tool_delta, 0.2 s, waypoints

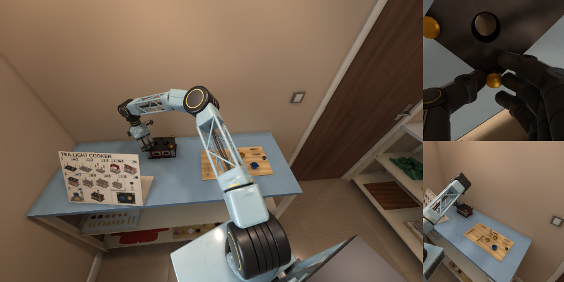R -431 756 724, 5 100 -5, 70 -7 -71, 19, tips 0 -21 176, 30 15 177, 0 21 178, -30 14 177. Base. Camera 1758, 0 70 71, 100 0 0

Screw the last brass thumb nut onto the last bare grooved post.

R498500503500500500485t500507497i500501500m500488496r500501500 B500500500
